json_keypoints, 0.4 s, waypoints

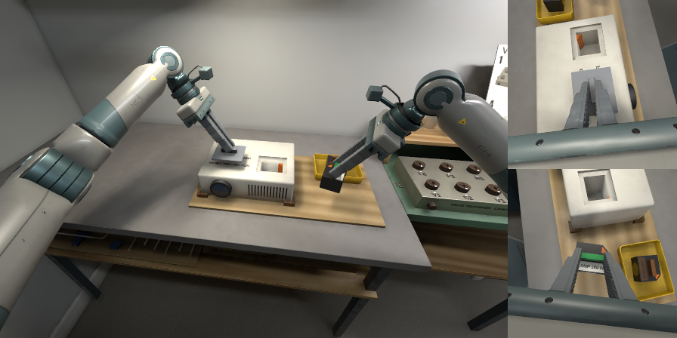R 585 -291 142, 28 42 -86, 84 -55 0, 39. L 710 -8 151, -14 -53 -84, -97 25 0, 11. Camera 141 -12 524, 77 -9 -63, -12 -99 0
{"right": {"points": [551.3, -341.8, 245.6, 559.9, -274.9, 142.0, 609.5, -307.2, 142.2]}, "left": {"points": [726.7, 55.2, 251.9, 695.4, -3.9, 151.2, 725.0, -11.6, 151.1]}}

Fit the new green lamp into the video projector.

{"right": {"points": [555.8, -292.3, 280.8, 590.2, -236.1, 177.5, 619.4, -275.8, 177.4]}, "left": {"points": [726.0, 56.1, 251.4, 700.1, -5.0, 150.9, 719.7, -10.1, 151.0]}}
